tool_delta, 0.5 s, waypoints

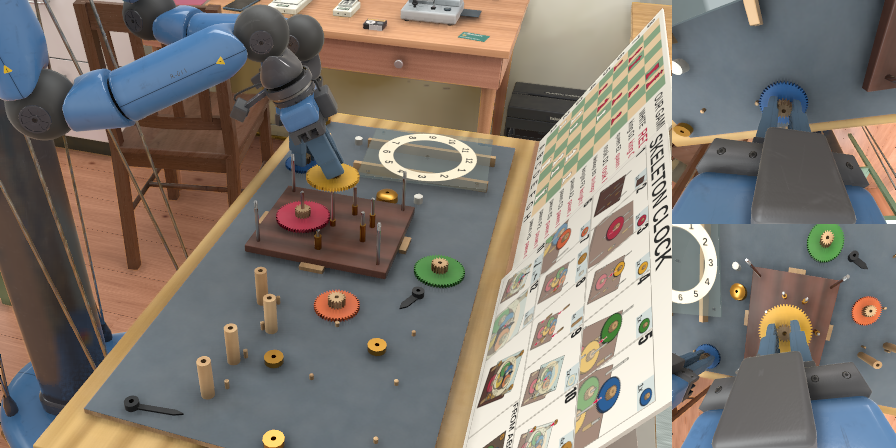R -7 548 971, 42 91 1, 2 0 -100, 20. L -60 657 1196, -1 100 0, -62 -1 -78, 19. Base. Camera 685, 0 56 83, 100 0 0

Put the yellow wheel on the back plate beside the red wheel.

R492500518500500500480 L500500500500500500481 B500500500
